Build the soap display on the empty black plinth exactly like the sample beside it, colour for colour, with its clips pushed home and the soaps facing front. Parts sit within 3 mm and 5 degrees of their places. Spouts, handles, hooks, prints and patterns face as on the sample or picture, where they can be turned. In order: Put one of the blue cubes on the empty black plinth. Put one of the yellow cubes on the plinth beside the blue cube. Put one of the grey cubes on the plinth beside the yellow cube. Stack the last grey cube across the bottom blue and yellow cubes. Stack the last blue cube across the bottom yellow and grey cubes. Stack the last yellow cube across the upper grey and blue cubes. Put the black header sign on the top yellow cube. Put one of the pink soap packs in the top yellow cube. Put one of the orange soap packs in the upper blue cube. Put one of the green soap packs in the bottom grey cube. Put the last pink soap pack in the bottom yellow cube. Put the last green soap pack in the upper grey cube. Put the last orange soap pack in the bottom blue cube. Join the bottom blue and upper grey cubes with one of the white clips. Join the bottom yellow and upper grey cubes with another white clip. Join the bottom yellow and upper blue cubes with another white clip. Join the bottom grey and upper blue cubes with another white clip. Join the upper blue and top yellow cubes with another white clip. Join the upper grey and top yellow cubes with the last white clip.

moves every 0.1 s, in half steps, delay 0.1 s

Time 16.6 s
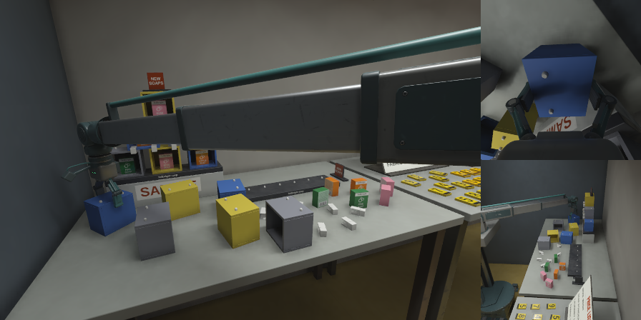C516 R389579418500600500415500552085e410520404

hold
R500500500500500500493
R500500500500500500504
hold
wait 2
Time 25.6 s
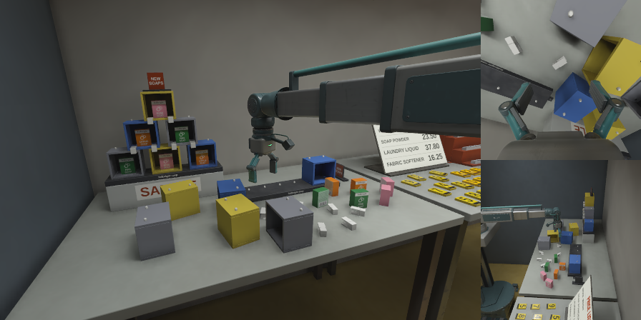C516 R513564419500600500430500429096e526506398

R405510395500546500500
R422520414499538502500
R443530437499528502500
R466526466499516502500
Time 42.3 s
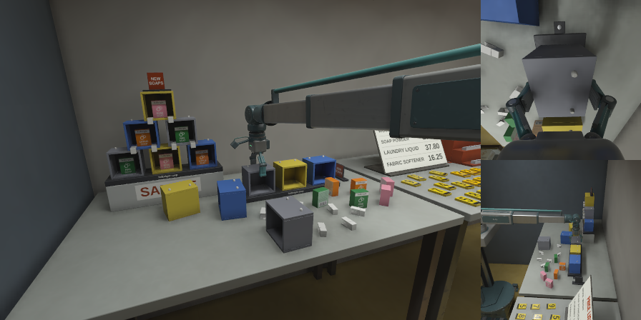C516 R514574466500600500470500595085e524515444

hold
hold
R500502500500500500511
hold
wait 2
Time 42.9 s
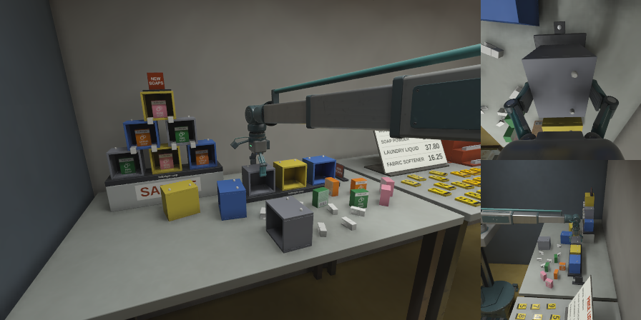C516 R514574466500600500470500595093e524515444

hold
hold
R500474500
R501452496500496500500
R506442472500478500500
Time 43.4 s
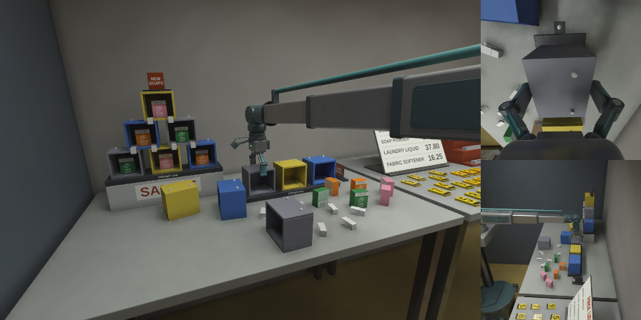C516 R514574466500600500470500595096e524515444

R513452443500456500500
R519468411500438500500
R523478391500428500500
R526486377500426500500
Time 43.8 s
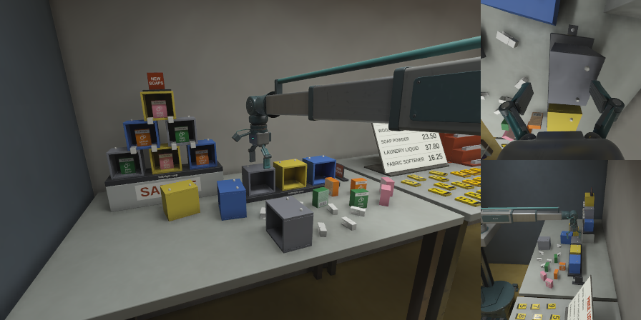C516 R515565459500600500452500588096e526507436

R526490371500424500500
R527492369498424499500
R527494369498424499500
R529498370498426499500
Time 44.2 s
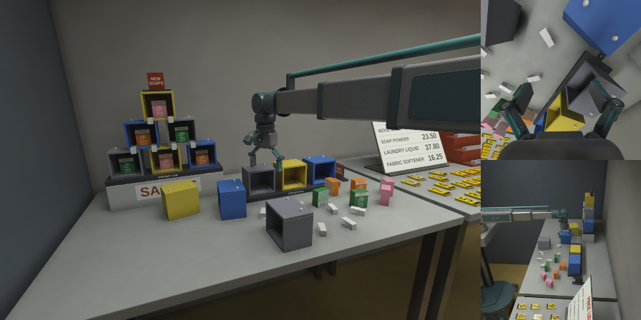C516 R519563438500600500420500559096e531505416

R529500370500426500500
R527504369500424500500
R526508371500424500500
R526512371498424499500
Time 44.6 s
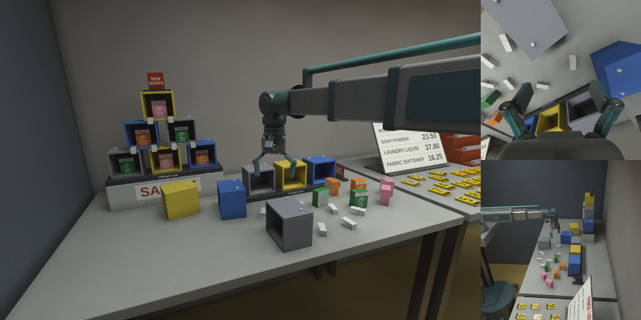C516 R524563416500600501402500520096e536505394

R526516377498428499500
R521526401498442499500
R514534430500458500500
R506528462
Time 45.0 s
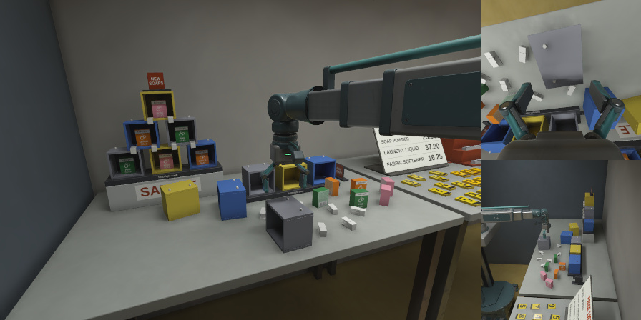C516 R528566396500600500402500479096e541507375

hold
hold
hold
hold
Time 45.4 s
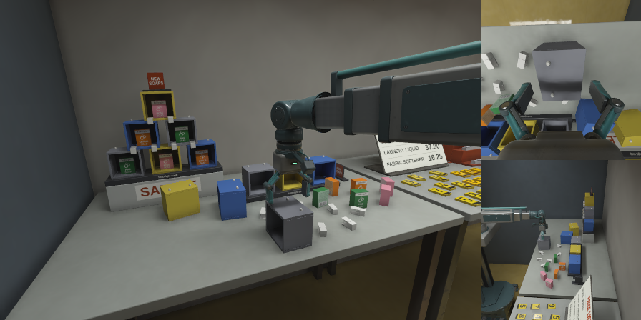C516 R529569391500600500405500470096e542510370

R500522500497498501500
R502542501
R502556501
R500556500
R500538500
